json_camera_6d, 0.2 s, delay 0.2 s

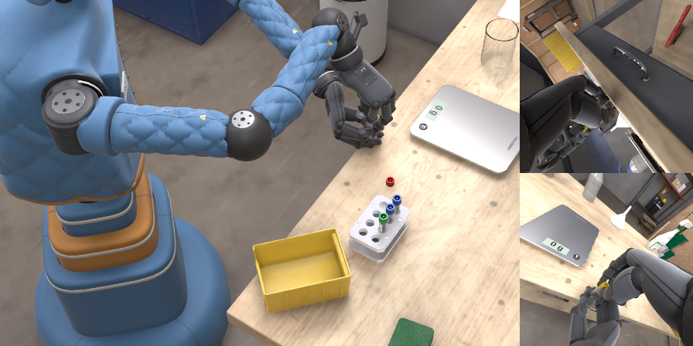R 235 -118 1770, 7 62 78, 71 52 -48, 8, tips 17 35 124, 25 60 125, 6 59 125, -14 43 57. L 247 -83 1815, 94 33 -11, 35 -85 40, 0, tips 25 -45 121, 25 -61 123, 6 -32 84, -13 -49 118. Camera 1409, -7 -62 -78
{"right": {"position": [0.235, -0.118, 1.770], "rotation": [0.703, -0.588, 0.401, 0.708, 0.519, -0.480], "gripper": 0.008, "thumb": [0.017, 0.035, 0.124], "index": [0.025, 0.060, 0.125], "middle": [0.006, 0.059, 0.125], "ring": [-0.014, 0.043, 0.057]}, "left": {"position": [0.247, -0.083, 1.815], "rotation": [-0.039, 0.415, 0.909, 0.350, -0.846, 0.401], "gripper": 0.000, "thumb": [0.025, -0.045, 0.121], "index": [0.025, -0.061, 0.123], "middle": [0.006, -0.032, 0.084], "ring": [-0.013, -0.049, 0.118]}}

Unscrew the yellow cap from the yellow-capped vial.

{"right": {"position": [0.234, -0.122, 1.766], "rotation": [0.702, -0.588, 0.401, 0.708, 0.519, -0.479], "gripper": 0.000, "thumb": [0.018, 0.042, 0.122], "index": [0.025, 0.055, 0.124], "middle": [0.006, 0.055, 0.124], "ring": [-0.014, 0.042, 0.059]}, "left": {"position": [0.247, -0.083, 1.815], "rotation": [-0.041, 0.415, 0.909, 0.351, -0.846, 0.402], "gripper": 0.000, "thumb": [0.026, -0.061, 0.113], "index": [0.024, -0.049, 0.119], "middle": [0.006, -0.038, 0.094], "ring": [-0.012, -0.039, 0.112]}}
